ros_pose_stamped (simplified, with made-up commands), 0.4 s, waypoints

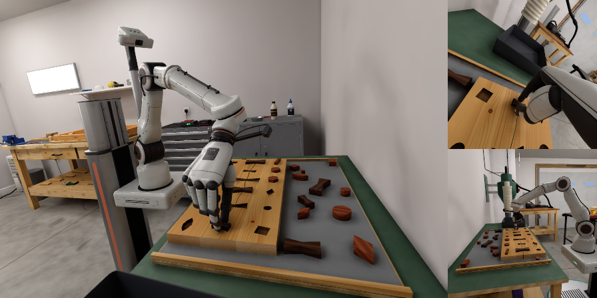R 542 -414 62, 0 -5 -100, -20 -98 5, 4, tips 21 48 176, 23 82 179, 9 64 89, -14 61 80, -31 59 72. Base. Camera 727 -876 369, -31 92 -25, 95 29 -10
pose: {position: {x: 0.5420, y: -0.4135, z: 0.0622}, orientation: {x: 0.994, y: -0.102, z: 0.002, w: 0.025}}
gripper: {position: 0.0035}
thumb: {thumb_x: 0.0212, thumb_y: 0.0480, thumb_z: 0.1763}
index: {index_x: 0.0226, index_y: 0.0817, index_z: 0.1786}
middle: {middle_x: 0.0094, middle_y: 0.0640, middle_z: 0.0892}
ring: {ring_x: -0.0140, ring_y: 0.0608, ring_z: 0.0797}
little: {little_x: -0.0312, little_y: 0.0594, little_z: 0.0724}
base: {forward: 0.0000, left: 0.0000, turn_left: 0.000}

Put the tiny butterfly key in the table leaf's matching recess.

pose: {position: {x: 0.5422, y: -0.4129, z: 0.0667}, orientation: {x: 0.994, y: -0.102, z: 0.001, w: 0.025}}
gripper: {position: 0.0155}
thumb: {thumb_x: 0.0216, thumb_y: 0.0358, thumb_z: 0.1761}
index: {index_x: 0.0214, index_y: 0.0921, index_z: 0.1775}
middle: {middle_x: 0.0095, middle_y: 0.0615, middle_z: 0.0942}
ring: {ring_x: -0.0141, ring_y: 0.0578, ring_z: 0.0832}
little: {little_x: -0.0302, little_y: 0.0569, little_z: 0.0759}
